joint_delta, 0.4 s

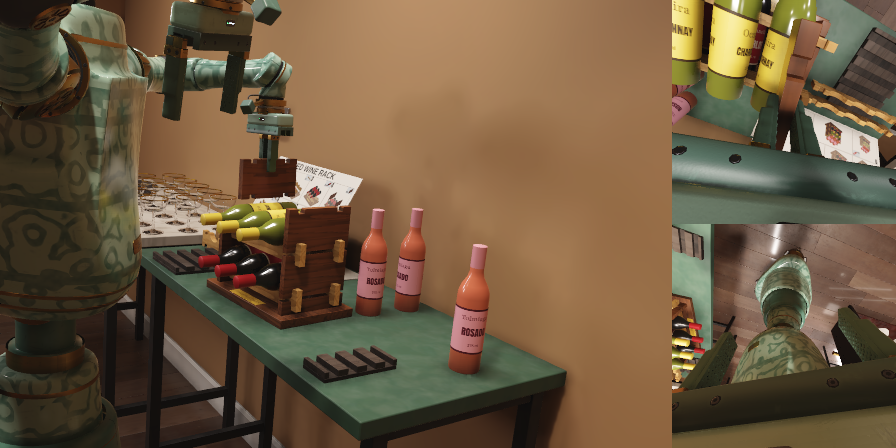R joints 139 71 -98 130 -94 127 -132, 277 -269 451, -9 13 -99, -48 -88 -7, 110. L joints 75 89 -64 120 131 -113 -70, 352 422 294, 2 -3 -100, -66 75 -4, 14. Torso joints 376. Base. Camera 379 -1150 495, 9 98 -20, 99 -7 9

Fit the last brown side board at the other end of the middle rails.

R500500500500500500500500 L461568462539428591367486 B500500500
